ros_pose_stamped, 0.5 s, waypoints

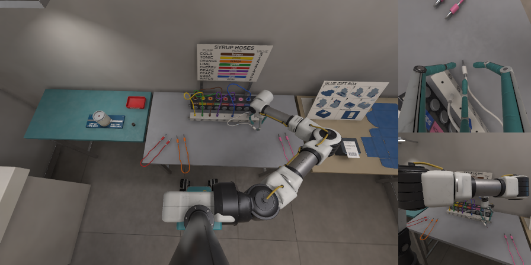R 524 -417 85, -11 -17 -98, -45 89 -10, 51, tips 0 -32 199, 27 16 199, -27 16 200. Base. Head 0 68. Camera 33 -11 1169, 37 1 -93, 0 -100 -1
pose: {position: {x: 0.5241, y: -0.4171, z: 0.0852}, orientation: {x: 0.229, y: -0.968, z: 0.070, w: 0.075}}
gripper: {position: 0.0509}
thumb: {thumb_x: 0.0000, thumb_y: -0.0319, thumb_z: 0.1993}
index: {index_x: 0.0274, index_y: 0.0159, index_z: 0.1995}
middle: {middle_x: -0.0274, middle_y: 0.0164, middle_z: 0.1995}
base: {forward: 0.0000, left: 0.0000, turn_left: 0.000}
head: {pan: 0.001, tilt: 1.186}

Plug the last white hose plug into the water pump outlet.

pose: {position: {x: 0.5197, y: -0.4158, z: 0.0780}, orientation: {x: -0.106, y: -0.981, z: 0.161, w: 0.014}}
gripper: {position: 0.0513}
thumb: {thumb_x: 0.0000, thumb_y: -0.0320, thumb_z: 0.1993}
index: {index_x: 0.0281, index_y: 0.0152, index_z: 0.1995}
middle: {middle_x: -0.0280, middle_y: 0.0167, middle_z: 0.1998}
